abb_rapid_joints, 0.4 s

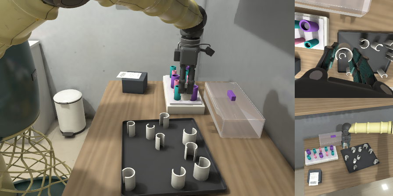R joints 126 36 52 101 117 72 -111, 753 -174 177, -1 0 -100, -33 -94 1, 42. Torso joints 555. Base. Camera 488 -894 526, 15 87 -47, 99 -17 0
MoveAbsJ [126.3,36.3,51.5,100.7,117.1,72.3,-110.5], vmax, fine, tool0;
g_MoveTo 42.2;
Set_torso [555.4];
Set_base [0.0,0.0,0.0];

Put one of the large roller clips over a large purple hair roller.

MoveAbsJ [121.5,26.5,55.0,90.4,119.4,72.4,-110.1], vmax, fine, tool0;
g_MoveTo 31.7;
